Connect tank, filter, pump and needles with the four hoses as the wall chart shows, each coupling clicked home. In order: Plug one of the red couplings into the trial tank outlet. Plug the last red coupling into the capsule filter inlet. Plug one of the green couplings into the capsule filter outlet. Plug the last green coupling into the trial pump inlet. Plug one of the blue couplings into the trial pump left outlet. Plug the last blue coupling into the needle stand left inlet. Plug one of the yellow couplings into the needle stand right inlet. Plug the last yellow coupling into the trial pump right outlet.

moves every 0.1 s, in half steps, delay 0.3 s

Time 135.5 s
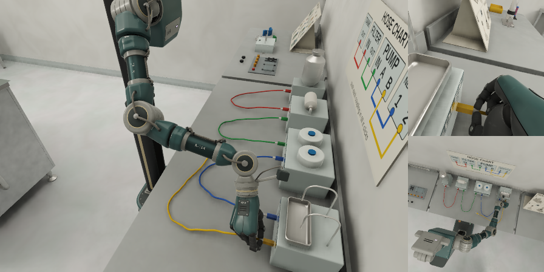C539 R538661331539590481456500410000t516538606i519554608m507545563r490543556l478542551e456603398

Rt501490502i498511500m500498507r500498506l501498507
R496496504t501489503i498511501m500500503r500499504l500499503
Rt501490502i499507501m500500502r500500502l500500502
Rt501497499i500502500m500500504r500500502l500500502
Rt500501499
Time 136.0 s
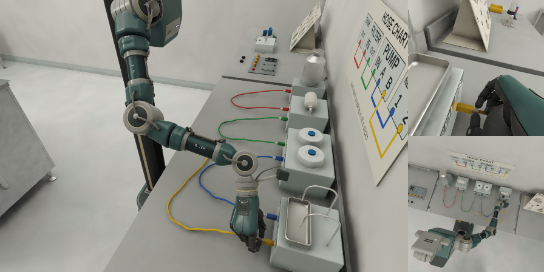C539 R538660331539590481456500410009t517530607i518564607m507543570r490541562l478540558e455604398

Ri500499500r500500502
Rr500500502
hold
Rr500499501
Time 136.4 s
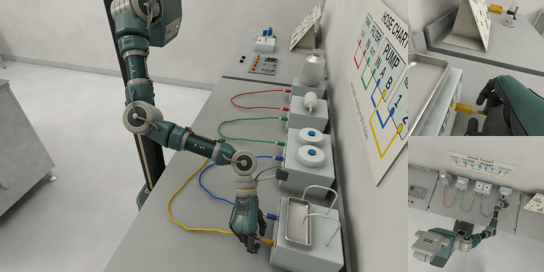C539 R538660331539590481456500410012t518528607i517566608m507543574r490541565l478540559e455604398

R494486504l501499500
R487468509e479488485
R473448520500498500500
R462436537500494500500
R453434553500484498500
R450438568498472498500
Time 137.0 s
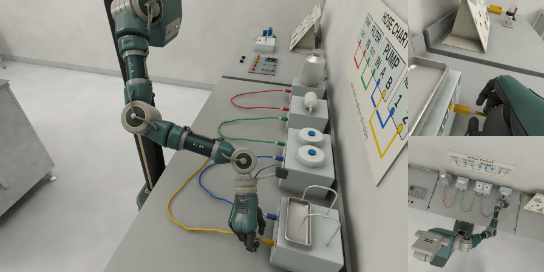C539 R535655333539590481456500410011t517528607i517566608m507543574r490540566l479539560e450602396

R449450580498460498500e388444474
R452460587500452498500
R454472591500450496500
R456482595500448496500
